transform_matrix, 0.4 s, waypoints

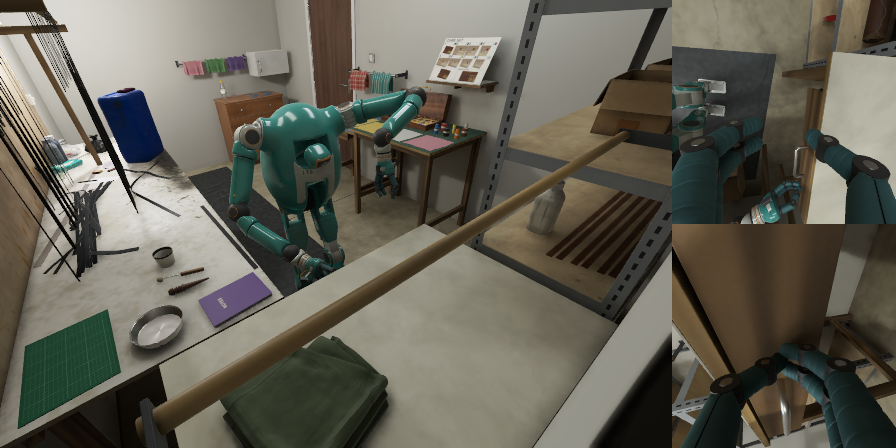R 566 -127 742, 85 48 -21, -21 -5 -98, 0, tips 0 -4 144, 12 4 145, -12 4 146. L 412 200 957, 18 3 -98, 98 13 18, 45, tips 0 32 146, 12 -30 147, -12 -30 147. Base. Camera 1324 -499 1554, -75 37 -54, 47 88 -5
right matrix: 0.482 -0.213 0.850 0.566 -0.874 -0.049 0.484 -0.127 -0.062 -0.976 -0.209 0.742; gripper: 0.000; thumb: 0.000 -0.004 0.144; index: 0.012 0.004 0.145; middle: -0.012 0.004 0.146
left matrix: -0.131 0.976 0.177 0.412 0.991 0.128 0.030 0.200 0.007 0.179 -0.984 0.957; gripper: 0.045; thumb: 0.000 0.032 0.146; index: 0.012 -0.030 0.147; middle: -0.012 -0.030 0.147
base: 0.000 0.000 0.000

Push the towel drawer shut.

right matrix: 0.482 -0.209 0.851 0.577 -0.875 -0.050 0.482 -0.128 -0.058 -0.977 -0.207 0.743; thumb: 0.000 -0.003 0.144; index: 0.012 0.004 0.146
left matrix: -0.131 0.976 0.176 0.412 0.991 0.128 0.030 0.200 0.007 0.178 -0.984 0.957; middle: -0.012 -0.031 0.147
